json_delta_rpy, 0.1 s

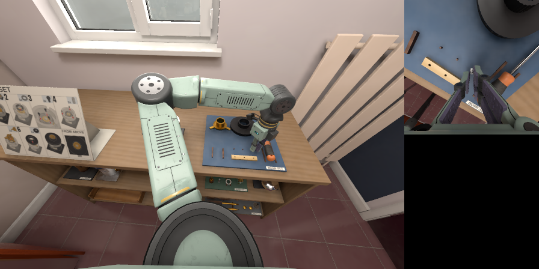R 592 -225 42, 1 1 -100, 55 -83 0, 7. Base. Camera 235 1 520, 67 1 -74, 1 -100 0

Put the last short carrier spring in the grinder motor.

{"arm": {"position": {"x": 0.0, "y": 0.0, "z": 1.7}, "grip": 0.00}}
